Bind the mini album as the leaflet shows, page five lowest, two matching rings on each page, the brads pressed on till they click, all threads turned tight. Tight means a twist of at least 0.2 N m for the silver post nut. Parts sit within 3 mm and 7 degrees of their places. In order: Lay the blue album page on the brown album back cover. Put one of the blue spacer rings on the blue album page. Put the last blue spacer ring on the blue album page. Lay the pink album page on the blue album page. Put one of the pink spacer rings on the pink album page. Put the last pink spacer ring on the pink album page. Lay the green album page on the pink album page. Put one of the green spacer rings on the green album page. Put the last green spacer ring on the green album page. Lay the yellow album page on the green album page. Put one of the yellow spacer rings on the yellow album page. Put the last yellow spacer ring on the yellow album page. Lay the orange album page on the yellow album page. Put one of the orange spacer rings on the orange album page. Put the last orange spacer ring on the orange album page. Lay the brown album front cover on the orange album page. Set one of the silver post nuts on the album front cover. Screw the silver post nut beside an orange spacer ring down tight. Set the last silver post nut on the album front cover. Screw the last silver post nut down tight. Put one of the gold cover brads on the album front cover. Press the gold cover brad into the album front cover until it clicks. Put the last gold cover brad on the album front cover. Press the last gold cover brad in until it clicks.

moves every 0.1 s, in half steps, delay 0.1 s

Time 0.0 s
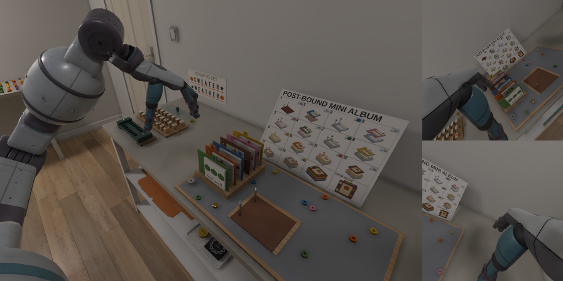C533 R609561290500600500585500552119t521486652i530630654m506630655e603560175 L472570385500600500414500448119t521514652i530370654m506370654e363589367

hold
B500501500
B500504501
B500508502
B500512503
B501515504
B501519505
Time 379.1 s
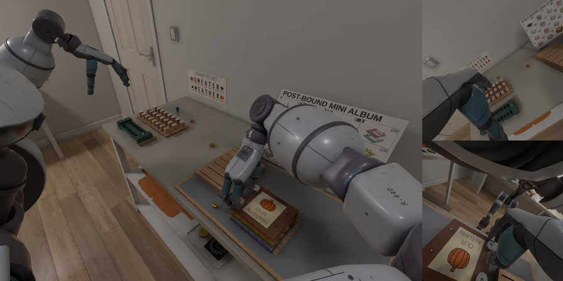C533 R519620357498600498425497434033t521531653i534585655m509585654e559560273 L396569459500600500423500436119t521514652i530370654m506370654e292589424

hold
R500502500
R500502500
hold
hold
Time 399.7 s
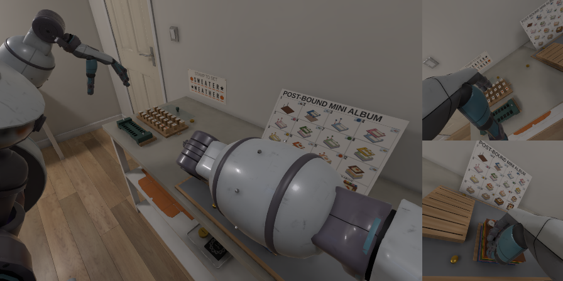C533 R519622356501600503598499522014t520541653i534576655m509574654e558546261 L396569460500600500424500436119t521514652i530370654m506370654e292589424

R497502503495616498500e476468636
R497502503495596498500e466434603
R497502501495554498500t505522492m500491496e473442560
hold
hold
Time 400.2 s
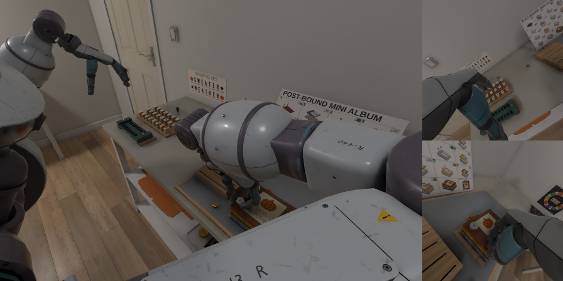C533 R518622357502600500586498449014t520541653i534576655m509575654e553538281 L396570460500600500424500436119t521514652i530370654m506370654e292589424

hold
R500500500498494499500t504518494i498489496m499493497e496486500
R500500500498490499500t501507498i499496499m500497499e492474499
R500496500500492500500t499500500i500501500m500501500e491470496
R500492500500488500500t499499500e493472492
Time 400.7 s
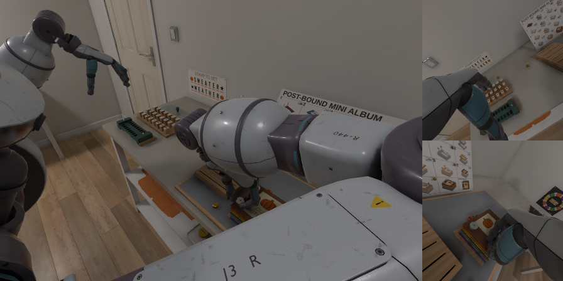C533 R518622357503600499588497453015t521540653i534577655m509575654e551533281 L396570460500600500424500436119t521514652i530370654m506370654e291589424

R501490498500456500500m500501500e499476464
R501488498500418500500t500499500i500500499m500501500e516502422
R500492496502394501500t500498500i500502500m500503500e525522382
R502496495502386501500t500494500i500507500m500507500e520524358
R502498495502388501500t500493500i500508500m500508500
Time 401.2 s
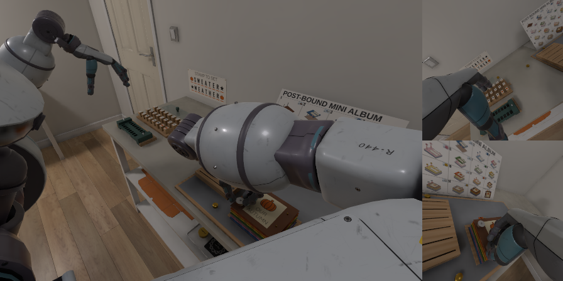C533 R519620357502600500600498501019t521539653i534578655m509577654e553533268 L396570460500600500424500436119t521514652i530370654m506370654e291589424

R502498496502394501500i500505500e507540345
R503498499504402502500
R503500499504410502500e492540378
R505500498504416502500t501499500
R504500500504422502500e487522417
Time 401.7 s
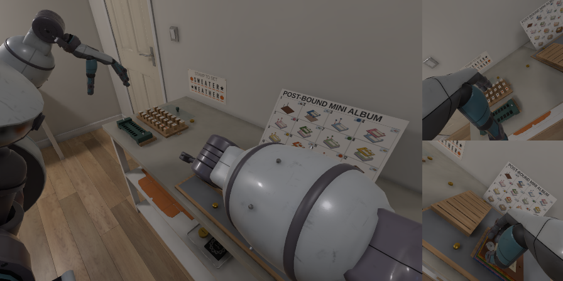C533 R519620356502600501554498584033t521532653i534585655m509585654e553542229 L396570460500600500423500436119t521514652i530370654m506370654e291589424

R504500500503430503500
R504500502501436503500
R504500502501440503500
R503500503501440503500e506538487
R503500503501440503500e513566495
